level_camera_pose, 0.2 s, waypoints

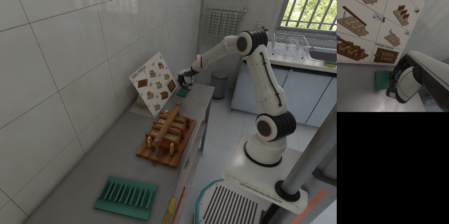R 116 764 1226, 0 100 0, -55 0 83, 5, tips 24 45 155, 26 81 157, 9 62 95, -14 59 84, -30 58 76. Base. Camera 799, 0 63 78, 100 0 0
R529691557500600500445500583005t500500500i500500500m500500500r500500500l500500500 B500500500

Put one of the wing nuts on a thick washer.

R527687548500600500439500579000t501504499i500497499l501500500
